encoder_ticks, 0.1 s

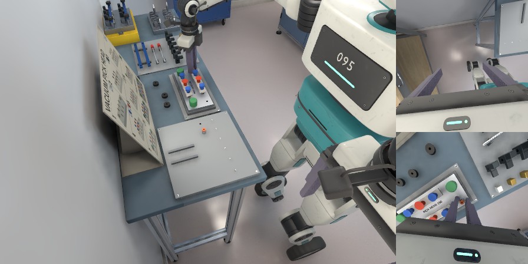R joints 81 90 -87 104 -92 84 -126, 363 -498 34, 0 0 -100, -64 -77 0, 21. L joints 143 62 -115 119 -58 99 -125, 340 275 250, 0 0 -100, 0 -100 0, 128. Torso joints 363. Base. Camera 568 323 653, -16 -60 -78, -95 30 -4
2966,3074,1061,3234,1005,3006,616,21,3677,2749,742,3403,1386,3172,621,128,363,0,0,2048

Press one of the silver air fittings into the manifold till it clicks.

2966,3074,1061,3234,1005,3006,616,23,3676,2749,742,3403,1386,3172,621,128,363,0,0,2048
